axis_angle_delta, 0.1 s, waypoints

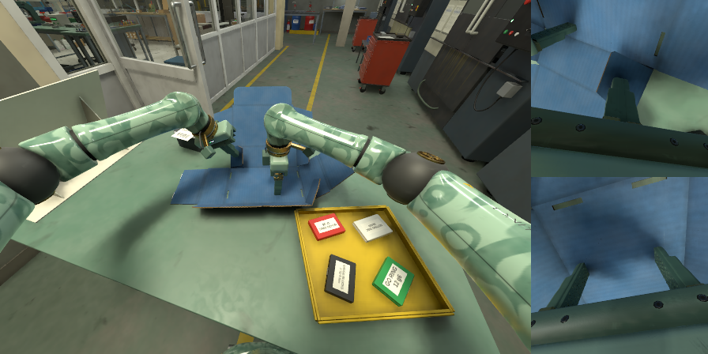R 578 -36 15, 0 0 -100, -100 -2 0, 90. L 648 102 71, 29 -44 -85, 12 90 -43, 0. Base. Head 0 46. Camera 182 0 439, 69 0 -72, 0 -100 0

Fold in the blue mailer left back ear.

right position: 0.0 0.0 -0.5; rotation: 0.23 0.50 -0.84 1.1; gripper: 9.0
left position: -0.1 -1.0 0.8; rotation: 0.24 0.96 -0.13 1.7; gripper: 0.0
base: 0.0 0.0 0.0
head: 0.1 0.0
